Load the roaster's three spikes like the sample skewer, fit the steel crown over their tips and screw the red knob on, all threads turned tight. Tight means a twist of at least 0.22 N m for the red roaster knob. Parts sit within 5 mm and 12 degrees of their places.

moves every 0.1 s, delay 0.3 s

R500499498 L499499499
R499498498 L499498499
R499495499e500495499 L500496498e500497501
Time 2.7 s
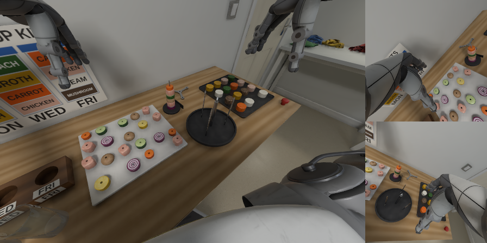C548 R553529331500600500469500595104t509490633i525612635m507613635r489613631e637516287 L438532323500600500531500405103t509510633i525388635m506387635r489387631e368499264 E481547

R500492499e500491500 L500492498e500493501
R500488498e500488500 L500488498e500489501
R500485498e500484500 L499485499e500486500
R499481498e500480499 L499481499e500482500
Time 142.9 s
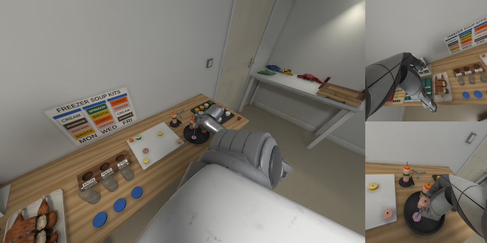C544 R524652404470596500500500600016t515528634i516572635m507548568r489547560e592622309 L394533261500600500585500448103t509510633i525388635m506387635r489387631e379501171 E441543

R501538499t499511497
R500536498t499511498
R500529498t499506499i501495499
R500519498t500500501i500499500
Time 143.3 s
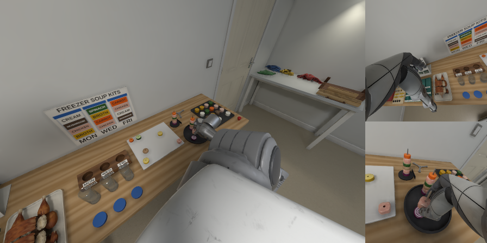C544 R524669404470596500500500600016t515528634i516572635m507548568r489547560e589626305 L394533261500600500585500448103t509510633i525388635m506387635r489387631e379501171 E441543

R501509499t500499500i500501500
R501502499
Rt500500499i500501500
Rt500499500i500501500
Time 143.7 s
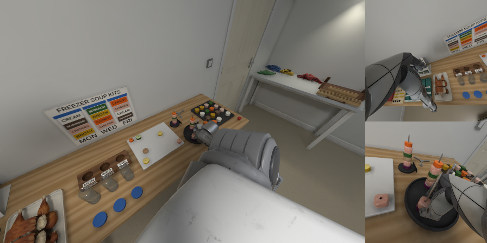C544 R524681403470596500500500600017t515527634i516573635m507548568r489547560e584631302 L394533261500600500585500448103t509510633i525388635m506387635r489387631e379501171 E441543

Rt500497500i500503500
hold
Rm500499502r500499502
R500495499i500501500m500499506r500498506
R500489499i500501500m500500506r500497507
R501478499m500500507r500498507
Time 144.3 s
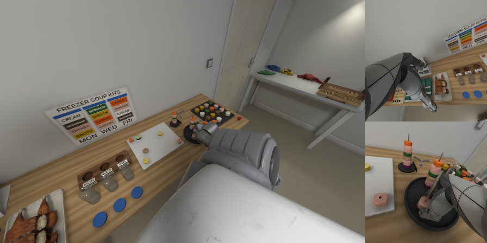C544 R524681404470596500500500600022t514524634i516576635m507548568r489547560e584631301 L394533261500600500585500448103t509510633i525388635m506387635r489387631e379501171 E441543

R501465499m500500506r500499505
R501456499m500499505r500500504
R500454498r500500502
R496461497m500500502
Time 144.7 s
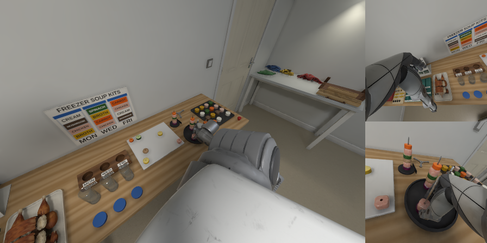C544 R524676404470595500500500600023t514524634i516578635m507548574r489544567e585630302 L394533261500600500585500448103t509510633i525388635m506387635r489387631e379501171 E441543

R490472496
R478485492499498500500
R464496487500496500500
R455504484500494500500t499496500i500504500
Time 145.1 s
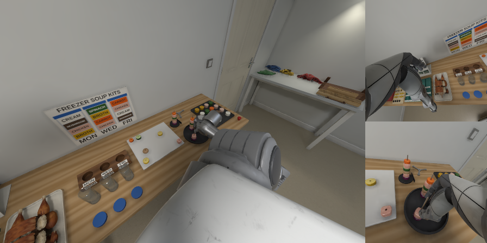C544 R523658403470596500500500600023t514524634i516578635m507547579r489544571e590625306 L394533261500600500585500448103t509510633i525388635m506387635r489387631e379501171 E441543

R452509483500493500500t499493500i500507500e478513510
R452511483500493500500
R453513482500493500500
R453514483500493500500
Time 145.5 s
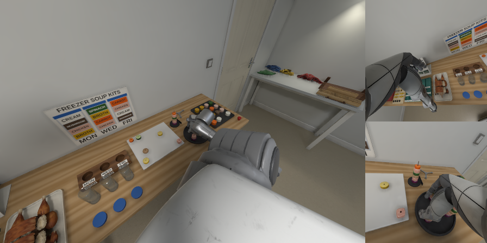C544 R510656399471596499495500600024t514523634i516579635m507547580r489544571e584628310 L394533261500600500585500448103t509510633i525388635m506387635r489387631e379501171 E441543

R453515483500493500500
R453516483500493501500
R453516483500493501500
R453515483500493500500
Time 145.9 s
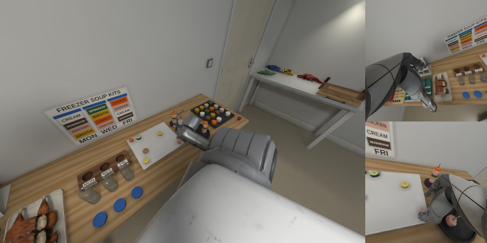C544 R489662392472596496485500599033t513517634i516585635m507547580r489544571e573634314 L394533261500600500585500448103t509510633i525388635m506387635r489387631e379501171 E441543

R453516483500493500500
R453516483500493501500e468509505
R454516483500494501500e468507505
R456515484500494500500e467507503
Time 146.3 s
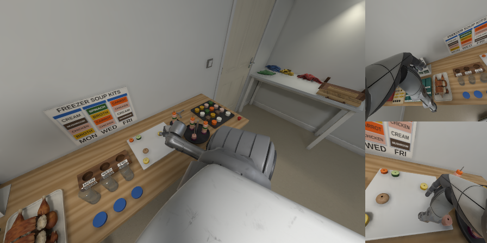C544 R468669386472596493475500597033t513517634i516585635m507547580r489544571e560640315 L394533261500600500585500448103t509510633i525388635m506387635r489387631e379500171 E441543

R458513485500494500500e467506502
R465510488500496501500
R476506491500498501500
R488502494
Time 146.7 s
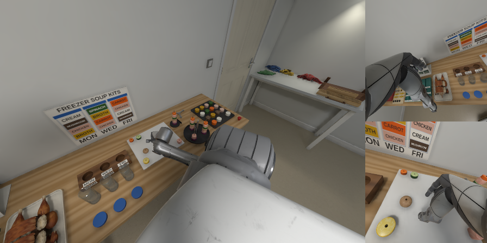C544 R448677379473596490465500594033t513517634i516585635m507547580r489544571e546644317 L394533261500600500585500448103t509510633i525388635m506387635r489387631e379500171 E441543

R496500497
hold
hold
R501499500
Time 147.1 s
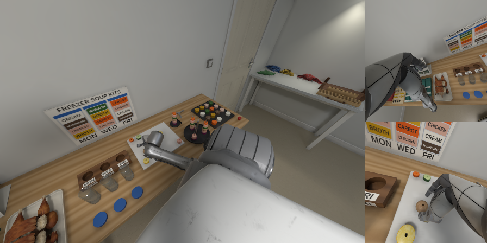C544 R437680375473596489461500592033t513517634i516585635m507547580r489544571e538645317 L394534261500600500585500448103t509510633i525388635m506387635r489387631e380500171 E441543

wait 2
R501499500
hold
R501499500
R501499500
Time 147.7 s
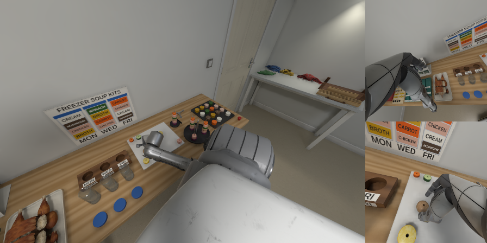C544 R436680375473596489462500592033t513517634i516585635m507547580r489544571e537645316 L394533261500600500585500448103t509510633i525388635m506387635r489387631e380500171 E441543

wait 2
R501504499
R501510499t500503500i500498500
R501512499t501506500i500495500
R501511500i500491500
R501507500i500495500
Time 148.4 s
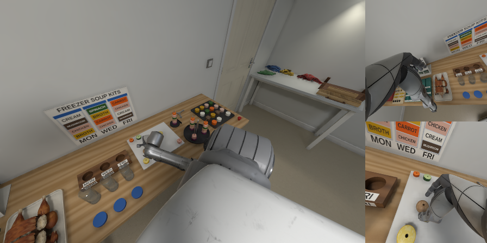C544 R436681376473596489462500592033t513517634i516585635m507547580r489544571e538645316 L394533261500600500585500448103t509510633i525388635m506387635r489387631e380500171 E441543

Rt501503500i500495500
Ri500496500
Rt500499500i500499500
Rt500503499i500496499
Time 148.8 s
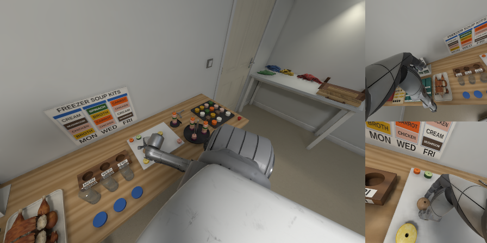C544 R437685376473596489462500592024t514522634i516578636m507547580r489544571e537646315 L394533261500600500585500448103t509510633i525388635m506387635r489387631e379500171 E441543

Rt500508499i501492498m500500497r500500498
R501499499t500511498i501489497r500500497
R502494499t500512498i501490498m500500496r500500497
R504486501t501510499i501492499m500500497r500500497
R515477504500502500500t500506499i500496499m500500497r500500497
R526471508500503500500t500504500i501496500m500500497r500500497
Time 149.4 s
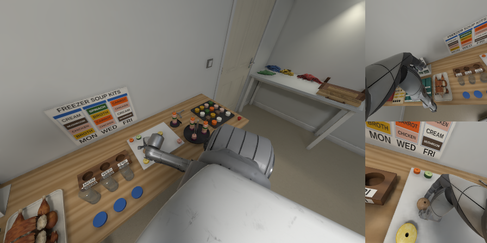C544 R437685376473596489462500592022t514523634i516575635m507547578r489544569e537646315 L394533261500600500585500448103t509510633i525388635m506387635r489387631e379500171 E441543

R535470511500504500500t500504499m500500497r500501497
R541471512500506500500t500505499i501494499m500500497e528492507
R543473513500506500500t500507498i500492498m500501497r500501498
R544476514500506500500t500508499i500491498r500501498
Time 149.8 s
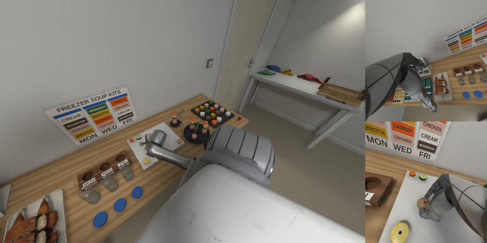C544 R443677378473596489464500593021t514524634i516576635m507547574r489544565e542645316 L394534261500600500585500448103t509510633i525388635m506387635r489387631e380500171 E441543

R545477514500506500500t500510498i501491498m500501498r500501498
R545478514500506500500t501511498i502490498m500501498r500501498
R545479514500506499500t500511498
R546480515500506499500t500512498i501489498
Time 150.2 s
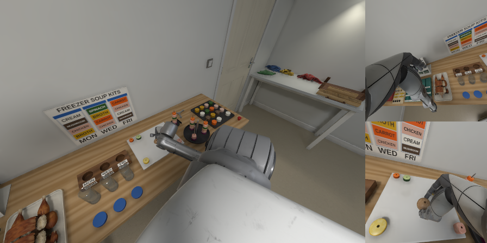C544 R460666383472596492472500596022t514524634i516575635m507548570r489545563e555641318 L394533261500600500585500448103t509510633i525388635m506387635r489387631e379500171 E441543

R547481515500507499500t500510498i500491498m500500499
R547482514500507500500t500508499i501492499
R547483514500506500500t500507499i501493499
R547485514500506500500t500504499i501495499m500499502r500500501
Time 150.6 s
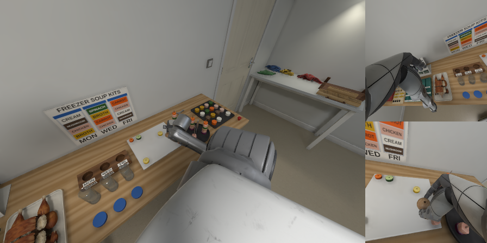C544 R480657390471596495481500598021t514525634i517575635m507549568r489546561e567636317 L394533261500600500585500448103t509510633i525388635m506387635r489387631e379500171 E441543

R548486515500506499500t500505499m500499503r500499502e527483496
R548487515500506499500t500505499m500499503e526483496
R546491514500506500500t500506499r500499502e522485494
R541495512500505500500t500506499m500500501
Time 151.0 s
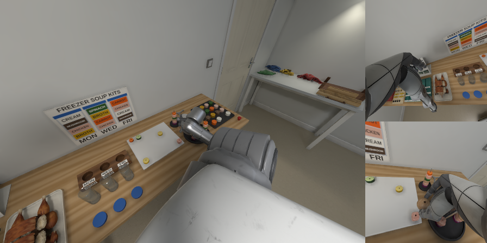C544 R500650396470595497491500600021t514524634i516575636m507549568r489546561e579630315 L394533261500600500585500448103t509510633i525388635m506387635r489387631e379501171 E441543

R530497509501503499500t500507499i501493499
R519499505t500508499i501492499m500500499r500501499
R509499502t500507499i501493499
Rt500505499i501495499
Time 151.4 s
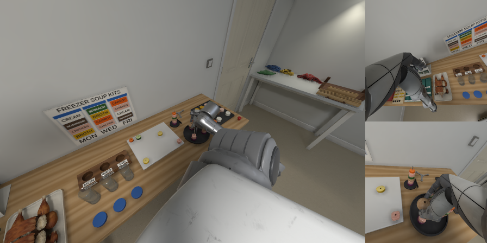C544 R519646403470595499499501600021t514524634i516575635m507548571r489545563e589623312 L394533261500600500585500448103t509510633i525388635m506387635r489387631e379501171 E441543

Rt500505499m500500501r500500501
Rt499505499i500495499
Rt500505499r500499501
hold
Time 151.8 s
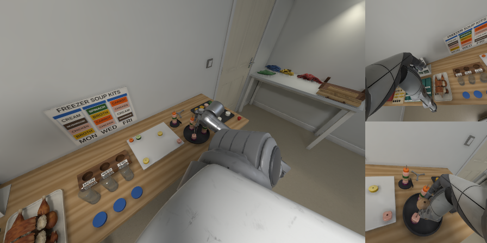C544 R524646404471596500500500600021t514524634i517575636m507548570r489546562e591622311 L394533261500600500585500448103t509510633i525388635m506387635r489387631e379501171 E441543

R500499497
hold
Rt500506499m500500501
Rt500506499
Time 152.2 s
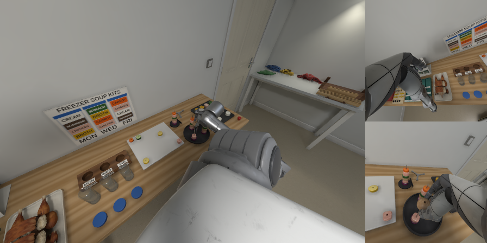C544 R524646404471596500500500600022t514524634i516575636m507548571r489545564e591622311 L394533261500600500585500448103t509510633i525388635m506387635r489387631e379501171 E441543

Rt500506499
Rt500506499
R500500498t500505499
R500503498t500505499
R501506499t500505499
R501508499t500506499
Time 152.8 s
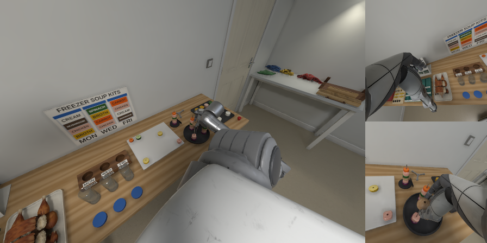C544 R524646404471596500500500600022t514524634i516575636m507548572r489545564e591622310 L394533261500600500585500448103t509510633i525388635m506387635r489387631e379501171 E441543

R500512499t500506499
R500517498t500506499
R500525498t499505499
R500534498t499505499
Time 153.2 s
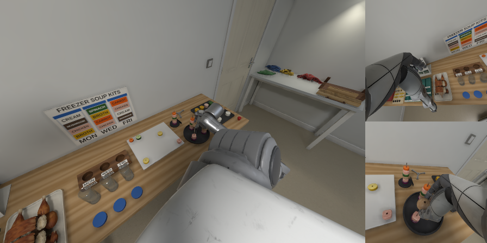C544 R524650404471596500500500600022t514524634i516575636m507548572r489545564e591623309 L394533261500600500585500448103t509510633i525388635m506387635r489387631e379501171 E441543

R500538499t499505499
R500538499t499506499i501494499
R501531498t500503500i501497500
R501521498t500500501i499500500
